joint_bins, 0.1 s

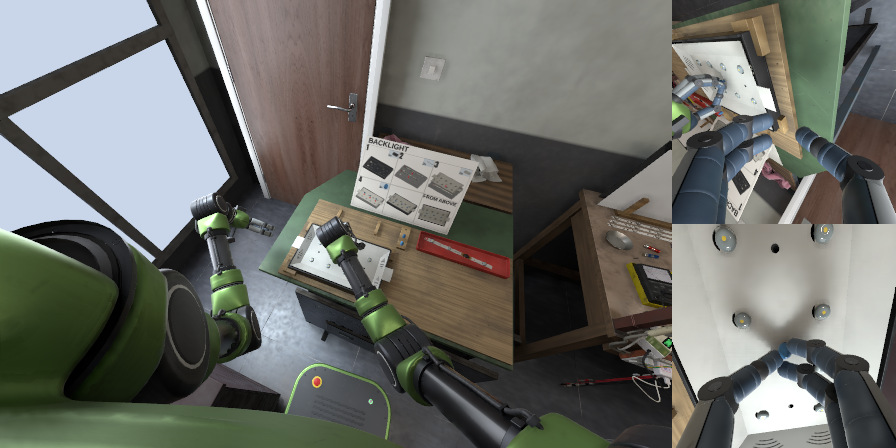R joints -43 24 71 -28 -72 -128, 523 137 892, -7 0 -100, -99 9 7, 0, tips 0 -10 145, 12 11 147, -12 0 143. L joints 38 9 98 15 -86 -131, 513 406 958, 29 -63 -72, 33 77 -54, 22, tips 0 20 145, 12 -19 147, -12 -19 147. Torso joints 714. Base. Camera 103 24 1710, 55 17 -82, 29 -96 0

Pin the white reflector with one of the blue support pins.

128 128 128 128 128 128 0 128 128 128 128 128 128 128 128 128 128 128 128 128 128 128 44 128 128 128 128 128 128 128 128 128 128 128 128 128
